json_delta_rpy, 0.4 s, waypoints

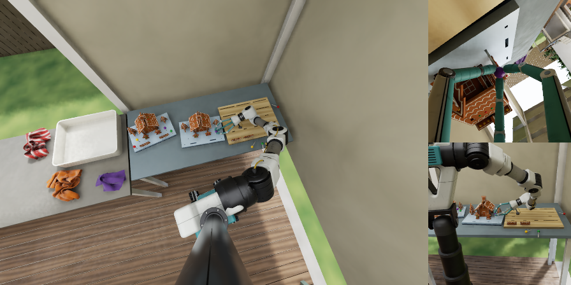R 505 -262 57, 3 90 -43, -40 40 82, 15, tips 0 -14 199, 12 7 199, -12 7 199. Base. Camera 26 -34 1186, 33 -14 -93, -40 -92 0

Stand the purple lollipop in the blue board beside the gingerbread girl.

{"arm": {"position": {"x": 0.8, "y": 0.1, "z": -4.6}, "rotation": {"roll": 0.2, "pitch": 0.3, "yaw": 0.0}, "grip": 0.00, "thumb": {"thumb_x": 0.0, "thumb_y": 8.7, "thumb_z": -2.6}, "index": {"index_x": -11.0, "index_y": -8.0, "index_z": -4.0}, "middle": {"middle_x": 10.9, "middle_y": -7.6, "middle_z": -4.7}}, "base": {"forward": 0.2, "left": -0.1, "turn_left": 0.0}}
